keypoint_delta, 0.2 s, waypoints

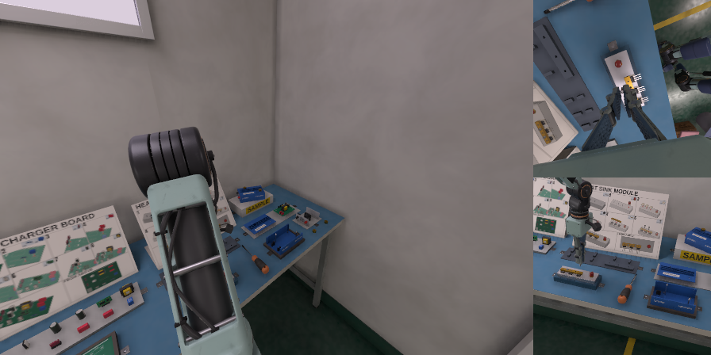R -206 614 512, -1 100 0, 59 0 -80, 8. Base. Camera 1569, 0 42 91, 100 0 0

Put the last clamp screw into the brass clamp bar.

R500502491498500489503500507 B500500500
